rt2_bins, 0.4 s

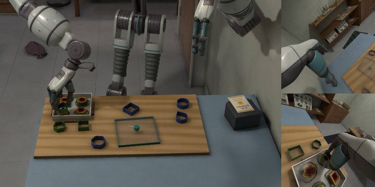R 688 -134 856, 1 0 -100, 79 -61 1, 24, tips 22 27 153, 23 88 155, 9 55 82. L 714 441 1279, 0 0 -100, -100 0 0, 119, tips 21 13 152, 30 -130 154, 6 -130 154. Base. Camera 2160 613 2077, -79 -21 -58, -27 96 1

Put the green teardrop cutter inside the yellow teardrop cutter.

0 128 128 125 127 130 129 236 128 128 128 128 128 128 128 128 128 128 128 128 128 128 128 0 128 128 128 128 128 128 128 128 128 128 128 128
